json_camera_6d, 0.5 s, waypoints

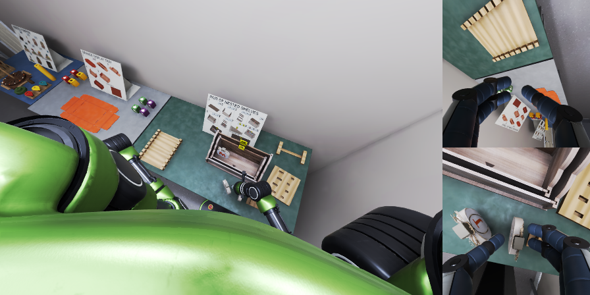R 121 225 843, 14 20 97, 99 1 -14, 32, tips 0 -25 145, 12 24 146, -12 24 147. L -501 3 775, -19 -10 98, -86 50 -11, 14, tips 0 16 145, 12 -16 147, -12 -15 147. Base. Camera 1021, 0 -42 -91
{"right": {"position": [0.121, 0.225, 0.843], "rotation": [0.035, -0.979, 0.201, 0.989, 0.006, -0.145], "gripper": 0.032, "thumb": [0.000, -0.025, 0.145], "index": [0.012, 0.024, 0.146], "middle": [-0.012, 0.024, 0.147]}, "left": {"position": [-0.501, 0.003, 0.775], "rotation": [0.480, 0.858, 0.186, -0.856, 0.504, -0.114], "gripper": 0.014, "thumb": [0.000, 0.016, 0.145], "index": [0.012, -0.016, 0.147], "middle": [-0.012, -0.015, 0.147]}, "base": [0.000, 0.000, 0.000]}

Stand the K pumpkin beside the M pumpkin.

{"right": {"position": [0.129, 0.245, 0.835], "rotation": [0.349, -0.847, 0.400, 0.937, 0.308, -0.165], "gripper": 0.031, "thumb": [0.000, -0.025, 0.145], "index": [0.012, 0.024, 0.146], "middle": [-0.012, 0.024, 0.147]}, "left": {"position": [-0.501, 0.003, 0.776], "rotation": [0.479, 0.858, 0.186, -0.856, 0.504, -0.115], "gripper": 0.015, "thumb": [0.000, 0.016, 0.145], "index": [0.012, -0.015, 0.147], "middle": [-0.012, -0.015, 0.147]}, "base": [0.000, 0.000, 0.000]}
